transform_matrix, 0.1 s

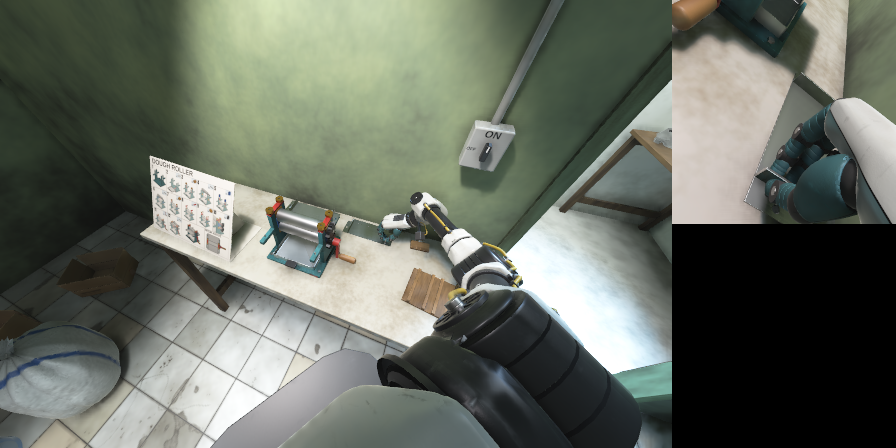R 419 -533 18, 10 7 -99, 82 56 12, 0, tips 15 38 124, 20 52 121, 3 51 120, -10 40 66, -21 39 60. Base. Head -34 47. Camera 56 -50 720, 56 -38 -73, -56 -83 0
matrix: -0.560 0.823 0.095 0.419 0.828 0.557 0.066 -0.533 0.001 0.116 -0.993 0.018; gripper: 0.000; thumb: 0.015 0.038 0.124; index: 0.020 0.052 0.121; middle: 0.003 0.051 0.120; ring: -0.010 0.040 0.066; little: -0.021 0.039 0.060
base: 0.000 0.000 0.000
head: -0.594 0.820

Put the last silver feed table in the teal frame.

matrix: -0.558 0.824 0.098 0.418 0.830 0.554 0.067 -0.533 0.001 0.119 -0.993 0.016; thumb: 0.018 0.051 0.120; index: 0.020 0.042 0.116; middle: 0.005 0.042 0.114; little: -0.021 0.038 0.060
head: -0.592 0.819
